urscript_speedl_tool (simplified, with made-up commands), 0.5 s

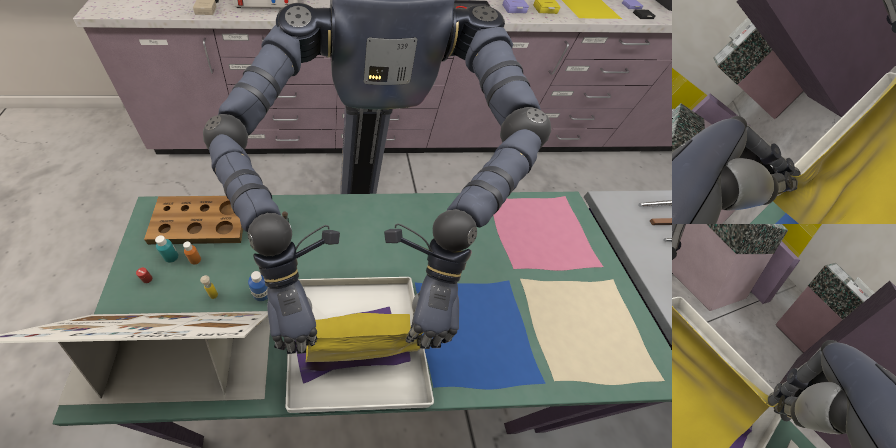R -36 678 229, 8 99 -12, 30 -14 -94, 0, tips 14 50 123, 22 52 126, 3 45 124, -13 47 122, -28 49 109. L 170 679 238, -6 99 -13, 21 14 97, 0, tips 16 -47 124, 23 -54 127, 3 -46 125, -13 -47 122, -27 -49 109. Base. Camera 826, 2 80 59, 100 -3 0

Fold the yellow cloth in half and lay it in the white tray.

right: speedl(in_tool([0.006, -0.008, 0.040, 0.05, 0.00, -0.04]), a=5)
right: rq_move(255)
right: set_thumb([0.000, 0.000, 0.000])
right: set_index([0.000, 0.000, 0.000])
right: set_middle([0.000, 0.000, 0.000])
right: set_ring([0.000, 0.000, 0.000])
right: set_little([0.000, 0.000, 0.000])
left: speedl(in_tool([0.000, 0.011, 0.041, -0.05, -0.01, 0.03]), a=5)
left: rq_move(255)
left: set_thumb([0.000, 0.000, 0.000])
left: set_index([0.000, 0.000, 0.000])
left: set_middle([0.000, 0.000, 0.000])
left: set_ring([0.000, 0.000, 0.000])
left: set_little([0.000, 0.000, 0.000])
set_base([0.000, 0.000, 0.000])
